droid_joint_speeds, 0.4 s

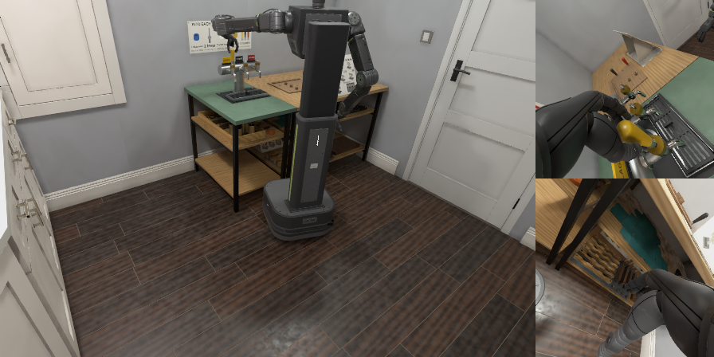R joints -40 13 0 83 1 -11 -2, 163 -299 660, -7 -19 -98, 99 13 -10, 81, tips 13 -10 103, 18 89 104, 3 90 105, -11 90 102, -24 88 86. L joints 75 56 -76 64 116 -71 -68, 577 350 1084, 0 0 -100, -37 93 0, 37, tips 13 -14 104, 20 -64 106, 5 -64 105, -8 -34 51, -18 -34 46. Torso joints 863. Base. Camera -1615 747 1515, 80 -25 -55, -27 -96 5

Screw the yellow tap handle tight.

[0.00, 0.00, 0.00, 0.00, 0.00, 0.00, 0.00, 0.00, 0.000, 0.000, 0.000, 0.000, 0.000, 0.000, 0.000, 0.000, 0.000, 0.000, 0.000, 0.000, 0.000, 0.000, 0.000, 0.03, 0.43, -0.22, 0.93, -0.94, 0.94, 2.25, 0.54, 0.000, 0.000, 0.000, 0.000, 0.000, 0.000, 0.000, 0.000, 0.000, 0.000, 0.002, 0.010, 0.000, 0.002, 0.005, 0.000, 0.000, 0.000, 0.000]
